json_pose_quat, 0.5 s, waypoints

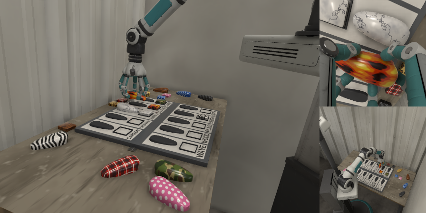R 504 487 75, -1 0 -100, 93 38 -1, 63, tips 0 -43 146, 31 -10 144, 25 35 146, -19 26 143, -40 -12 146. Base. Camera -425 639 330, 91 -28 -31, -26 -96 9
{"arm": {"position": [0.504, 0.487, 0.075], "rotation": [0.003, -0.559, -0.829, 0.002], "gripper": 0.063, "thumb": [0.000, -0.043, 0.146], "index": [0.031, -0.010, 0.144], "middle": [0.025, 0.035, 0.146], "ring": [-0.019, 0.026, 0.143], "little": [-0.040, -0.012, 0.146]}, "base": [0.000, 0.000, 0.000]}

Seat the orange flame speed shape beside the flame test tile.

{"arm": {"position": [0.542, 0.466, 0.043], "rotation": [-0.001, -0.575, -0.818, -0.001], "gripper": 0.048, "thumb": [0.000, -0.034, 0.144], "index": [0.030, -0.008, 0.143], "middle": [0.016, 0.024, 0.142], "ring": [-0.016, 0.026, 0.142], "little": [-0.026, -0.017, 0.143]}}
